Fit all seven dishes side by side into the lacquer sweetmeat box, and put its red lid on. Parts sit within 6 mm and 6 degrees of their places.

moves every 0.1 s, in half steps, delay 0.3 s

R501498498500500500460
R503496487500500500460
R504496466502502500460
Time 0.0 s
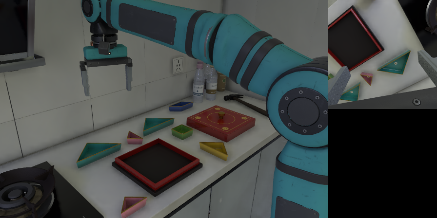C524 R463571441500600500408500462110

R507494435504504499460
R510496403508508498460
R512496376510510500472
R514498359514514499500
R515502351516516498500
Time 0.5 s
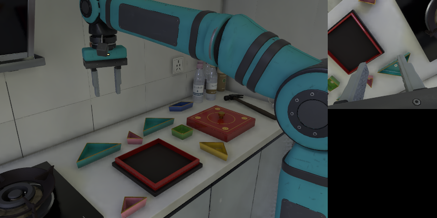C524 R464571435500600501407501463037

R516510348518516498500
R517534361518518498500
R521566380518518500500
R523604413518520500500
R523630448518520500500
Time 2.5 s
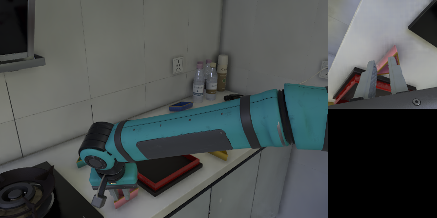C524 R474635404508592538400508502019

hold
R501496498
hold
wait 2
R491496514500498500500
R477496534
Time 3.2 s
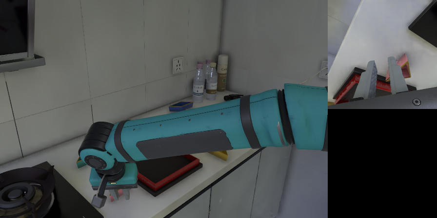C524 R475635404508592538400508502019

R460498559502494500500
R450502575502490500500
R452518583504488499500
R458534584502488501500
R473546568502490501500
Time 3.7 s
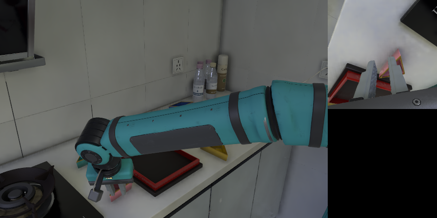C524 R470634409507592538400508500019

R487546548502492501500
R497532523
R502516510
hold
hold
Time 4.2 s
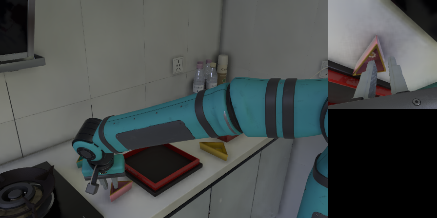C524 R463642424505592540401508493019

hold
R501498498500500500480
hold
hold
R502498500
R502494500
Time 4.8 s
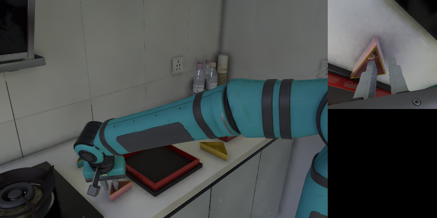C524 R463643425504591540401508492011

R502476500
R507452503500496500500
R526426515500480500500
R550414528500462500500
R578426544500444500500
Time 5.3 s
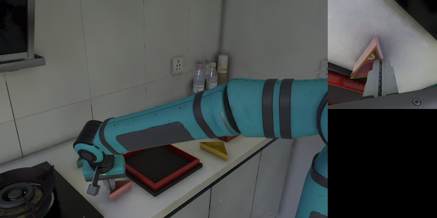C524 R463642425504591540401508492002

R597448555500434500500
R602472560502428501500
R596486560502428501500
R591492555502430501500
R588496551502432500500
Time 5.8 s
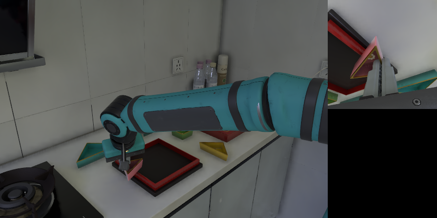C524 R475629432492592538408508461002

R586496552502432500500
R586498552502432500500
R590498553502430500500
R595498556501430498500
R600498559501430498500
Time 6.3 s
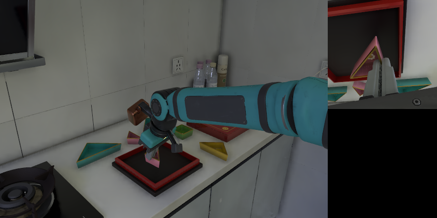C524 R494628444473591530437507422002

R603502562500432498500
R598510557500440500500
R576524544500456500500
R547530526500472500500
R523524511
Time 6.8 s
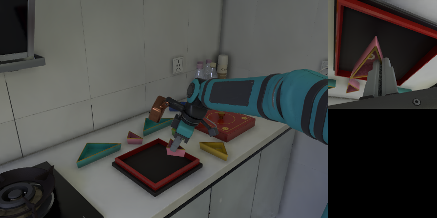C524 R513628456462591515481508402002

hold
hold
hold
R500498498
hold
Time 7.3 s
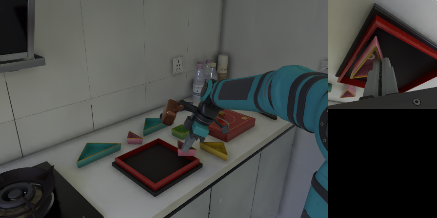C524 R521632461460591508497508400002

hold
hold
R500498498
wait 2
R500500498
R500504498
R500508498
R500510498
R500510498502500500500
R500512498
R500512498
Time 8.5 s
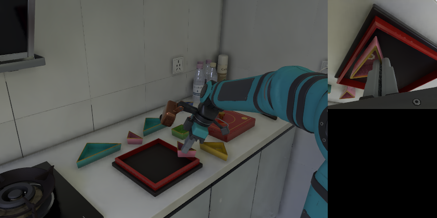C524 R521634461460591508497508400002

R500512498
R500512498
R500512498
R500512498
R501512498
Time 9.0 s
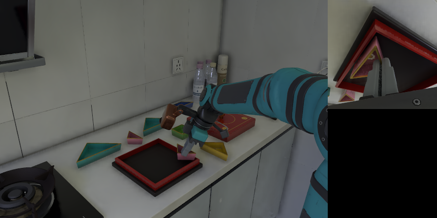C524 R521637461460591509497508400002

R501510498
hold
hold
R500500500
hold
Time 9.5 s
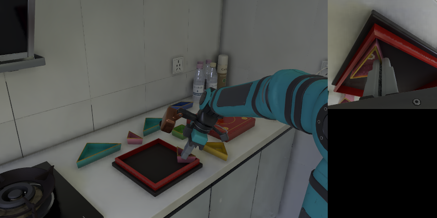C524 R521639461460591509497508400002

hold
R500500498500500500518
hold
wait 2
R504490499
R514474497
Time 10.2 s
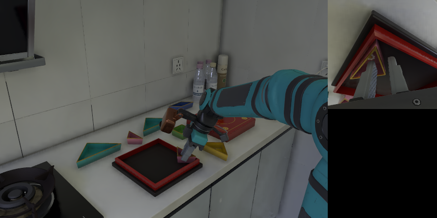C524 R521640461460591509497508400020

R531458503500510498500
R563450516499532496500
R590456533499556496500
R607470547499576496500
R616484555500586498500
R614496560502588501500
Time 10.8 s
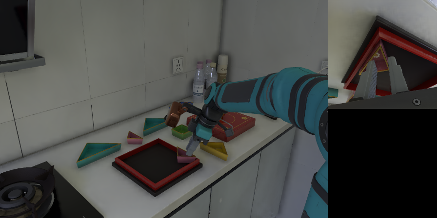C524 R527634462462592512488508401020

R604506558505578503500
R577518548505558503500
R547524534504536501500
R521520520502518500500
hold
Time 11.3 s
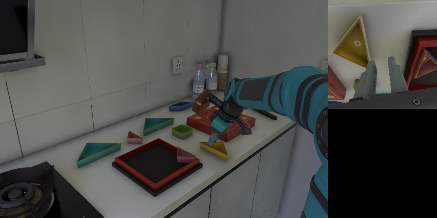C524 R549632474473592530437507423020

hold
hold
R497514503502502500500
R494530508
R489544515502502500500
R489546515
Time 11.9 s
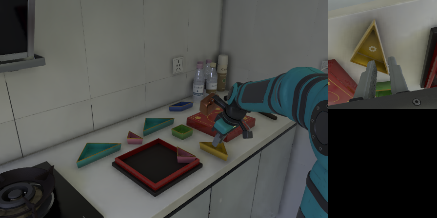C524 R553635477477591534428508431020

R492532510
R495516505
hold
hold
hold
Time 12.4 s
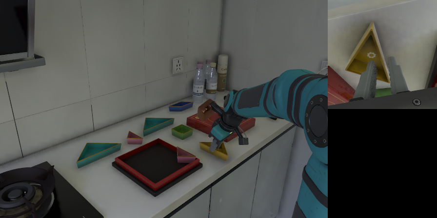C524 R551643480478591535428508431020

R500498498500500500480
hold
hold
hold
R501494498
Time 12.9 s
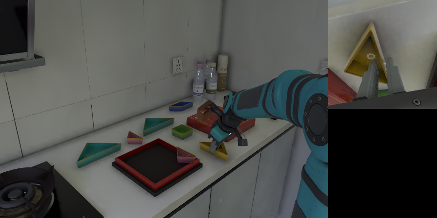C524 R551643480478591535428508431004

R500478498
R497458497500498500500
R481430498500490500500
R460412497502478500500
R423416497500462500500
R390432497500450502500
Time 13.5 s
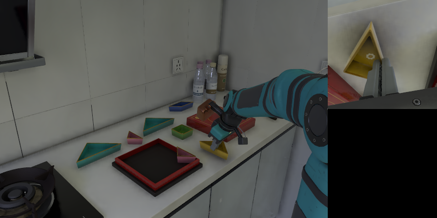C524 R551641480477591535428508431002

R364458499500440502500
R354478499500434502500
R350490498500432502500
R349496496499434502500
R357502496499444502500
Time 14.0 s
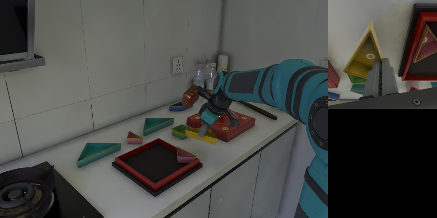C524 R535627480470591528448509415002

R374506496499454502500
R407516497500468502500
R440526498500478502500
R469522497
hold
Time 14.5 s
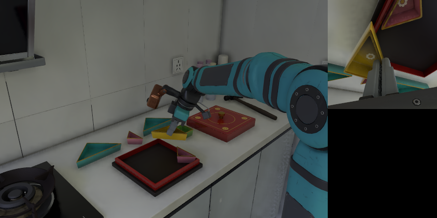C524 R506626480461591512488508401002

hold
hold
hold
R500502498
R500506498
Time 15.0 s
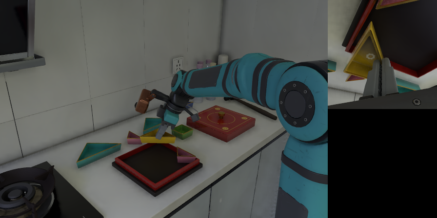C524 R498630479459591509497508400002

R500510498
R502510500
R501512498
R501512498
R500512498
R500510500
